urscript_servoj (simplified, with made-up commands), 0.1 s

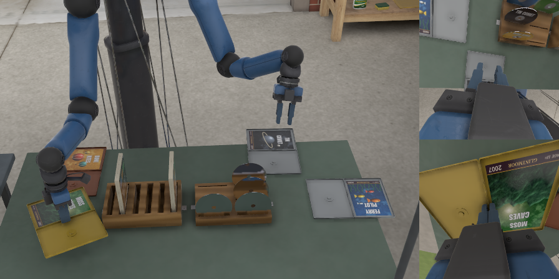R joints 37 24 82 1 -100 57, 496 -523 97, 8 -4 -100, -99 7 -8, 5. L joints 15 22 101 24 -109 -37, 587 264 208, 29 -32 -90, -56 -82 11, 29. Torso joints 703. Base. Camera 1706 -708 1303, -67 40 -63, 53 85 -2
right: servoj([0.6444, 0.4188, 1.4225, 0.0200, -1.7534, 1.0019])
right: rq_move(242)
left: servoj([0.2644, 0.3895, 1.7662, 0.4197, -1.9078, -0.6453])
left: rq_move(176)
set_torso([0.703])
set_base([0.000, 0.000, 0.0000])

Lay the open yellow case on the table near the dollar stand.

right: servoj([0.6466, 0.3533, 1.5821, 0.0428, -1.7905, 0.8814])
right: rq_move(255)
set_base([0.000, 0.000, -0.0001])
